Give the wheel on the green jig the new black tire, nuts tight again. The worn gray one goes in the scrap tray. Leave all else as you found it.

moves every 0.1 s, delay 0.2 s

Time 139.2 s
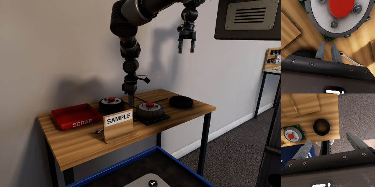C518 R572523536500600500576500564110e622430560 L489587476500600501485501401021e485483425

L556498492500518500500
L555502492500518499500
L550503492500516499500
L539502494499512500500
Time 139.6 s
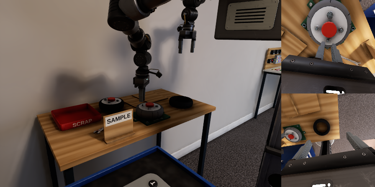C518 R572523536500600500576500564110e622430560 L506581474500600500467500406021e484480426

L528502495500508500500
L515500498500505500500
L505500499
hold
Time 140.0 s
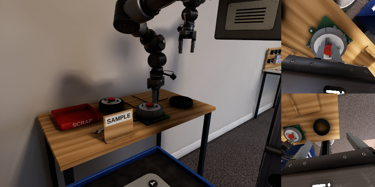C518 R572523536500600500576500564110e622430560 L522582471500600500451500413021e488482430

hold
hold
L500506500
L500512500
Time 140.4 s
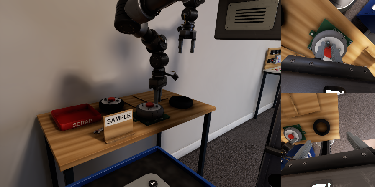C518 R572523536500600500576500564110e622430560 L523582471500600500449500414021e489482431

L501515500
L500513500
hold
L500503500
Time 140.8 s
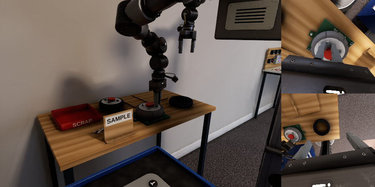C518 R572523536500600500576500564110e622430560 L523585471500600500449500414021e490485431

L500500500
L500500500500500500479
hold
hold
hold
